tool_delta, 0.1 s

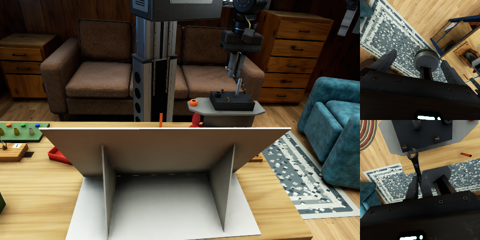R 191 253 694, -1 100 0, -99 -1 -12, 10. L 566 116 797, 0 100 0, -80 0 -61, 110. Base. Camera 484, 4 54 84, 100 -8 0

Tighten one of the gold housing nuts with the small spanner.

R498495503500500492490 L500501499 B500500500
